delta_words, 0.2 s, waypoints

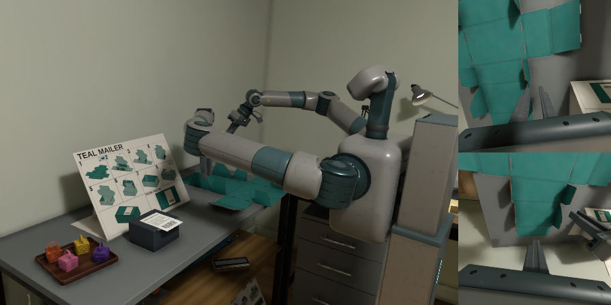R -13 399 1622, -53 85 3, -48 -27 -83, 0. L -76 502 1450, 5 99 11, -47 12 -87, 24. Camera 1369, 1 27 96, 100 -5 0

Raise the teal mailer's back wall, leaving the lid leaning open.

R up 7 near 10 tipaway 0 L right 27 up 5 near 7 tipnear 9 cw 2 tipright 6 open 4
